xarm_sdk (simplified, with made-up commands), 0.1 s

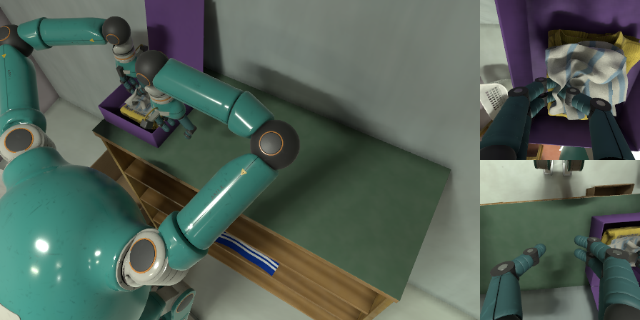R 375 -15 1000, 9 5 -99, -8 100 4, 44, tips 0 -31 146, 12 30 147, -12 30 147. L 456 256 909, 0 4 -100, 9 -99 -4, 0, tips 0 4 141, 12 -8 145, -12 -7 145. Base. Camera 25 -548 1758, 41 38 -83, 61 -79 -6
right.set_servo_cartesian([375.2, -14.8, 1000.1, 177.4, 5.4, -175.5])
right.set_gripper_position(296)
right.move_thumb(0.0, -30.9, 145.6)
right.move_index(11.5, 30.0, 146.9)
right.move_middle(-11.5, 30.1, 146.8)
left.set_servo_cartesian([456.3, 255.7, 909.2, -177.5, -0.3, 5.2])
left.set_gripper_position(0)
left.move_thumb(0.0, 3.6, 141.4)
left.move_index(11.5, -7.9, 144.9)
left.move_middle(-11.5, -7.4, 144.5)
base.move(0.0, 0.0, 0.0)

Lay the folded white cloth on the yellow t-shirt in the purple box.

right.set_servo_cartesian([375.2, -14.6, 1000.1, 177.5, 5.4, -175.5])
right.set_gripper_position(299)
right.move_thumb(0.0, -31.4, 145.6)
right.move_index(11.5, 30.2, 146.9)
right.move_middle(-11.5, 29.7, 146.8)
left.set_servo_cartesian([455.6, 258.6, 904.2, -178.1, -0.7, 5.2])
left.move_thumb(0.0, -16.1, 129.3)
left.move_index(11.5, 11.0, 134.9)
left.move_middle(-11.5, 10.4, 135.4)
base.move(0.0, -0.1, 0.0)
